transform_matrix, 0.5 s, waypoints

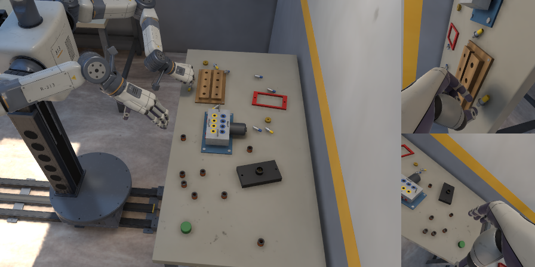R 487 -320 372, 0 0 -100, 100 0 0, 96, tips 15 -12 123, 21 106 124, 4 106 125, -13 107 122, -28 104 102. L 547 195 47, 9 52 -85, -99 17 0, 3, tips 15 -34 124, 16 -60 125, 6 -44 73, -10 -40 66, -21 -39 59. Base. Camera 704 -996 1144, -5 63 -77, 100 8 0
right matrix: -0.001 1.000 0.000 0.487 1.000 0.001 0.000 -0.320 0.000 0.000 -1.000 0.372; gripper: 0.096; thumb: 0.015 -0.012 0.123; index: 0.021 0.106 0.124; middle: 0.004 0.106 0.125; ring: -0.013 0.107 0.122; little: -0.028 0.104 0.102
left matrix: -0.143 -0.985 0.094 0.547 -0.836 0.171 0.521 0.195 -0.530 -0.004 -0.848 0.047; gripper: 0.003; thumb: 0.015 -0.034 0.124; index: 0.016 -0.060 0.125; middle: 0.006 -0.044 0.073; ring: -0.010 -0.040 0.066; little: -0.021 -0.039 0.059
base: 0.000 0.000 0.000

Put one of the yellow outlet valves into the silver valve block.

right matrix: -0.001 1.000 0.000 0.488 1.000 0.001 0.000 -0.320 0.000 0.000 -1.000 0.372
left matrix: -0.152 -0.978 0.146 0.551 -0.716 0.210 0.665 0.193 -0.681 -0.003 -0.732 0.037; gripper: 0.008; thumb: 0.015 -0.030 0.125; index: 0.015 -0.064 0.125; middle: 0.006 -0.044 0.074
